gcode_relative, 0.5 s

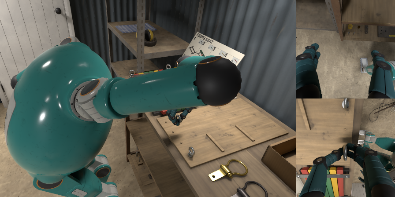R 376 -195 925, 0 0 -100, -100 -7 0, 2, tips 0 -9 144, 12 9 146, -12 9 146. L 162 372 583, 51 0 -86, 0 -100 0, 126, tips 0 75 145, 12 -74 147, -12 -74 147. Base. Camera 6 -721 1441, 34 76 -55, 92 -39 3

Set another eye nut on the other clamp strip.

T1 G91 G1 X-8.5 Y136.3 Z10.8 A0.4 B0.1 C7.8 S0.0
